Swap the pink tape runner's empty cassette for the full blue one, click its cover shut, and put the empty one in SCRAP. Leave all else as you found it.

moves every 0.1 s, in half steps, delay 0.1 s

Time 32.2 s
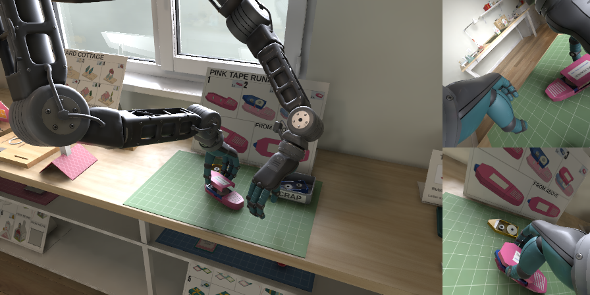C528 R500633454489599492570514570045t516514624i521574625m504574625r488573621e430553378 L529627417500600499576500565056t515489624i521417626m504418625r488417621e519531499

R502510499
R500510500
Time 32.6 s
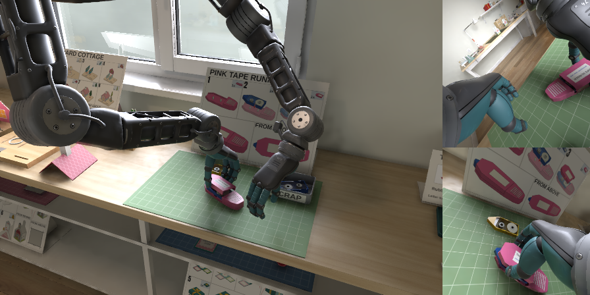C528 R501635453490599491570514570045t516514624i521574625m504574625r488573621e430553379 L529627417500600499576500565056t515489624i521417626m504418625r488417621e519531499

R495504496t499524495r500497500
R494502494501500497500
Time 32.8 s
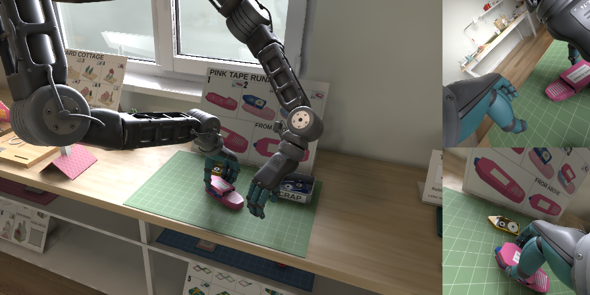C528 R500635453490599491570514570045t516514624i521574625m504574625r488573621e430553379 L529627417500600499576500565056t515489624i521417626m504418625r488417621e519531499

R494502494505500492500
R497504495510500489500
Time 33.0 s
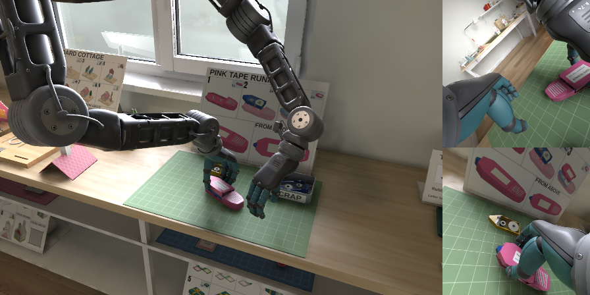C528 R500636453491599491570513570045t515514624i521574625m504574625r488573622e429553378 L529627418500600499576500565056t515489624i521417626m504418625r488417621e519531499

R498506497512498488500
R501506497510498489500
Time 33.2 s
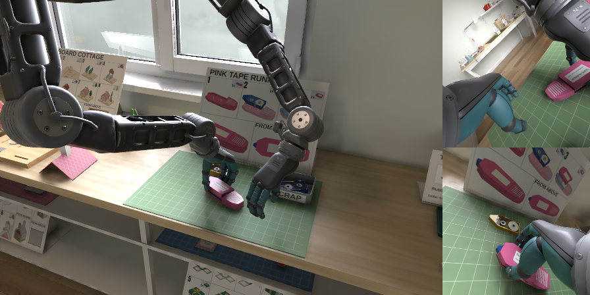C528 R499636452495600495571508570045t515514624i521574625m504574625r487573622e427553377 L529627417500600499576500565056t515489624i521417626m504418625r488417621e519531499

R501506497507500491500
R503506498
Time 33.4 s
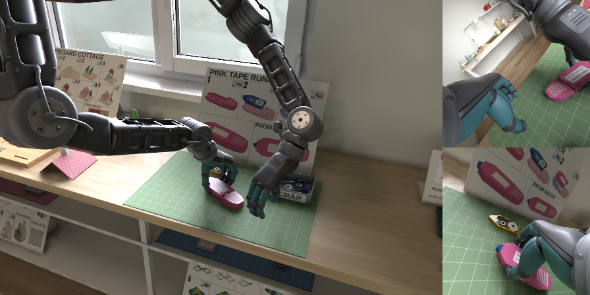C528 R499637452499600498570502571045t515514624i521574625m504574625r487573622e425553376 L529627417500600499576500565056t515489624i521417626m504418625r488417621e519531499

R502508499
R502508499
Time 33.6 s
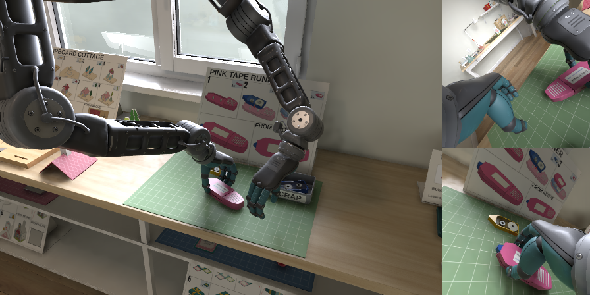C528 R500637452501600500570500571045t515514624i521574625m504574625r487573622e425553376 L529627417500600499576500565056t515489624i521417626m504418625r488417621e519531499

R500500500
hold
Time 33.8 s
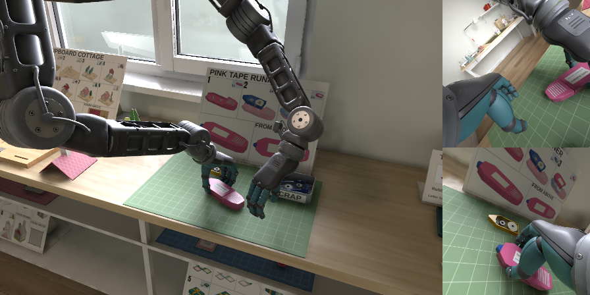C528 R500638452501600500570500571045t515514624i521573625m504573625r488573622e425553376 L529627417500600499576500565056t515489624i521417626m504418625r488417621e519531499

hold
R500500500
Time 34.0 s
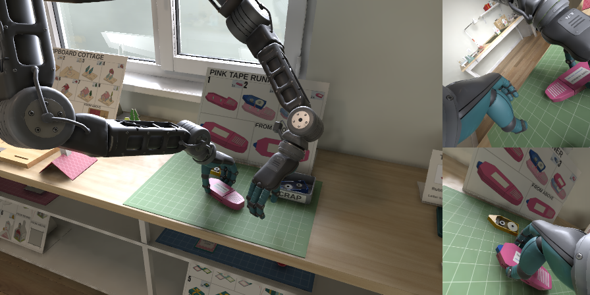C528 R500637452501600500570500571045t514514624i521573625m504573625r487573622e425553376 L529627417500600499576500565056t515489624i521417626m504418625r488417621e519531499

hold
Rt501524496i500488498r500496499
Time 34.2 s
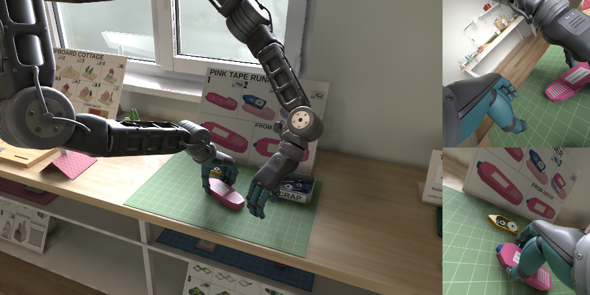C528 R500637452501600500570500571045t514514624i521573625m504573625r487573622e425553376 L529627417500600499576500565056t515489624i521417626m504418625r488417621e519531499

Rt502529494i500485497m500492498
R500504500t503536491i500481495m500490497r500495499
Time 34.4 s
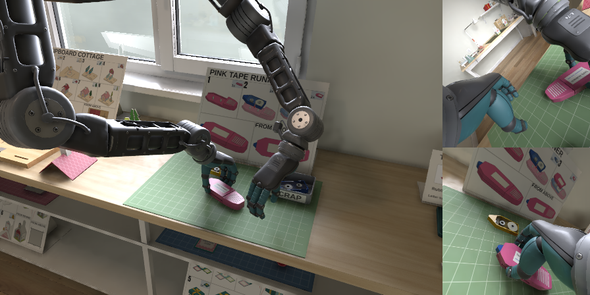C528 R500637452501600500570500571045t514514624i521573625m504573625r487573622e425553376 L529627417500600499576500565056t515489624i521417626m504418625r488417621e519531499

R500508500t503537490
R499514498
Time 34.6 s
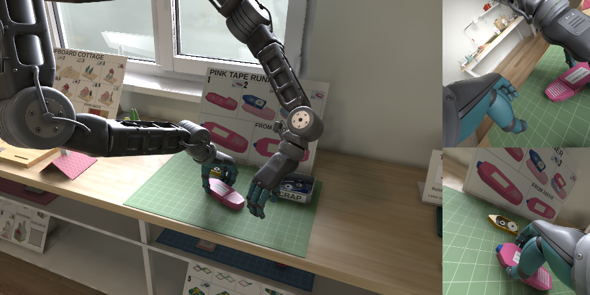C528 R500638452501600500570500571044t515514624i521573625m504573625r487573622e425553376 L529627417500600499576500565056t515489624i521417626m504418625r488417621e519531499

R499518498
R499522498m501491498
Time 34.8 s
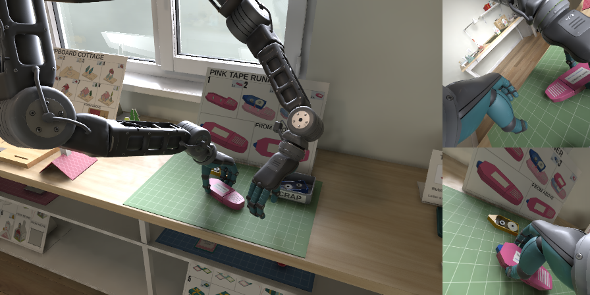C528 R500638452501600500570499571044t515514624i522573625m504573624r487572621e425553376 L529627417500600499576500565056t515489624i521417626m504418625r488417621e519531499

R496522498i499481495
R496516498
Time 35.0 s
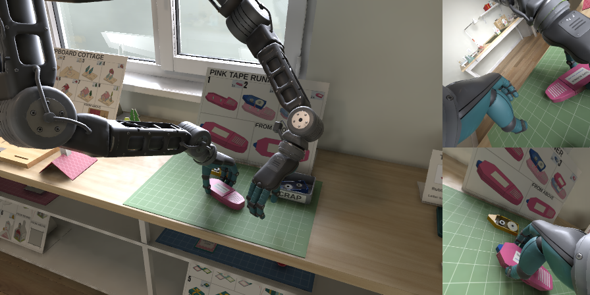C528 R500638452501600500570499571044t516513624i522572625m504572624r487572621e425553376 L529627417500600499576500565056t515489624i521417626m504418625r488417621e519531499

R495510496
R495504496
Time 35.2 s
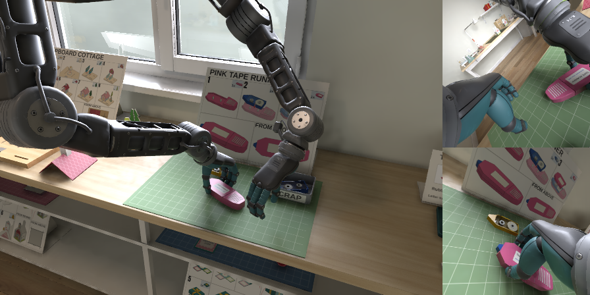C528 R501638452501600500570499571044t516513624i521572625m504572624r487571621e425553377 L529627417500600499576500565056t515489624i521417626m504418625r488417621e519531499

R495500496
hold
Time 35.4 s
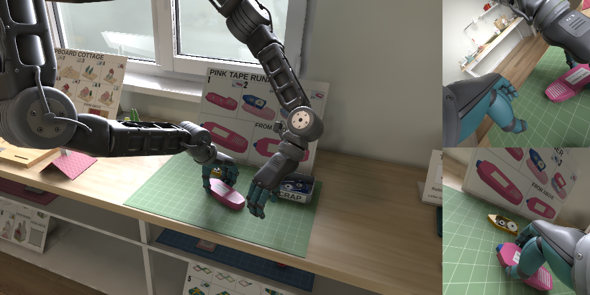C528 R500638452501600500570500571044t516514624i521573625m504573625r487572622e425553376 L529627418500600499576500565056t515489624i521417626m504418625r488417621e519532499

hold
hold
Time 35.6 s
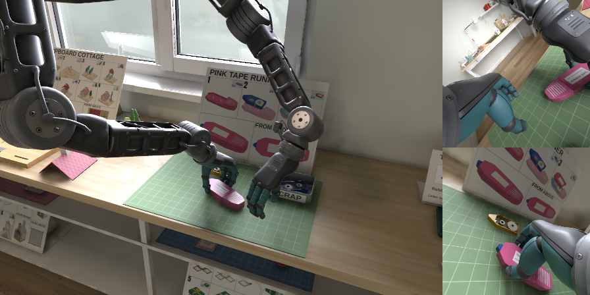C528 R500638452501600500570500571044t516514624i521573625m504573625r487572622e425553376 L529627417500600499576500565056t515489624i521417626m504418625r488417621e519531500

R500500500t501526495i499486497m500493498
Rt500508499i500496499m500498499r500499500
R500498500t500499500i500501500m500501500r500501500
R500494500t500497500i500503500m500503500r500504500 L500498500
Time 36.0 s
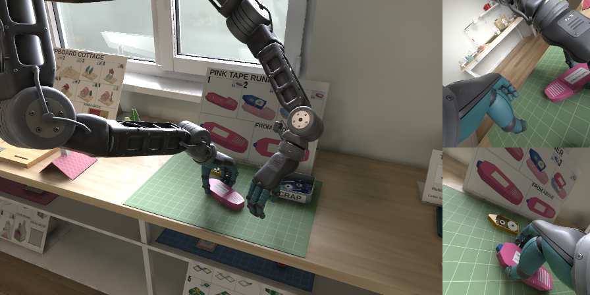C528 R500638452501600500570500571046t516513624i521574625m504573625r487572622e425553376 L529627418500600499576500565056t515489624i521417626m504418625r488417621e519531500

R500480500t500496500i500505500m500506500r500507500 L500490500
R500462500t500486499i500519500m500518500r500517500 L500480500
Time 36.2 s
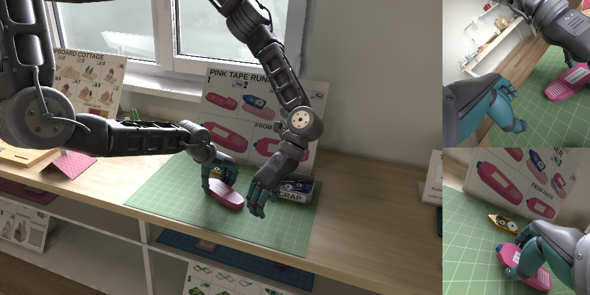C528 R500637452500600499570500571049t516511624i521576625m504575625r487575622e425553376 L529627417500600499576500565056t515489624i521417626m504418625r488417621e519531500

R497442495t500489499i500516500r500516500 L500468500
R491428489t499493500i500511500r500512500 L500460500
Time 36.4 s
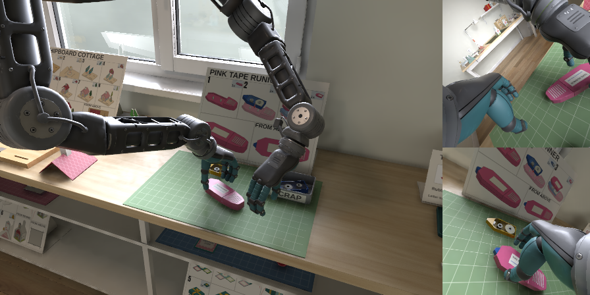C528 R500632452501600499570500571067t516504624i521586626m504585625r487584622e424552374 L529624417500600499576500565056t515489624i521417626m504418625r488417621e521531501

R484424484t499500501 L500456500
R479430480 L500456500
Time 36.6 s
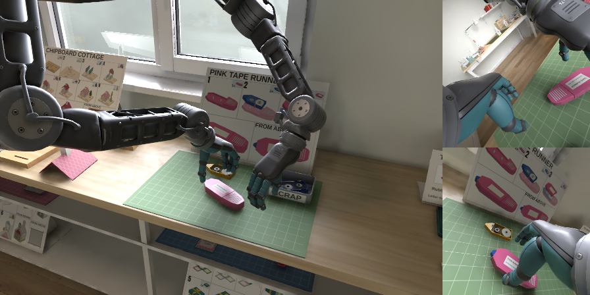C528 R499624450501600500570500571077t515500624i521592625m504592625r487591622e422551371 L529619418500600499576500565056t515489624i521417626m504418625r488417621e523529504

R482444481 L500464500
R486460485t500501500m500500501 L500474500
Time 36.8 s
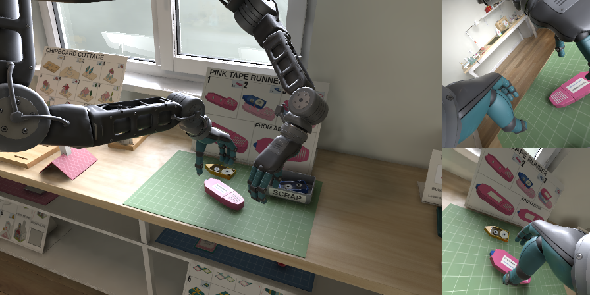C528 R496616448501600499570500571076t515501625i521592625m504592625r487592622e420549367 L529615418501600499576500565056t515489624i521417626m504418625r488417621e525527507

R493478492 L500486500
hold
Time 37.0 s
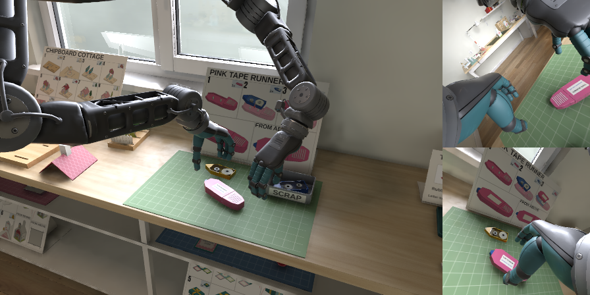C528 R495613446501600499570500571076t515501625i521592625m504592625r487592622e418548364 L529612418500600499576500565056t515489624i521417626m504418625r488417621e526526508

L500500500
R500500500
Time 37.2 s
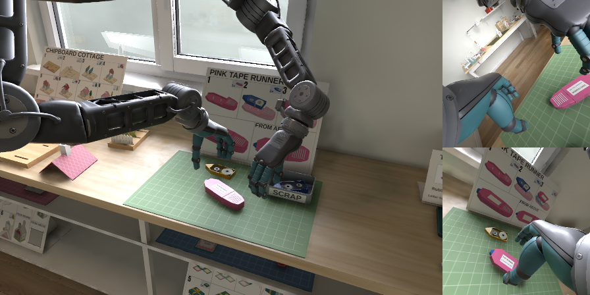C528 R495612446501600500570500571075t515502625i521592625m504592626r487592622e418547363 L529612418500600499576500565056t515489624i521417626m504418625r488417621e526526508

hold
hold
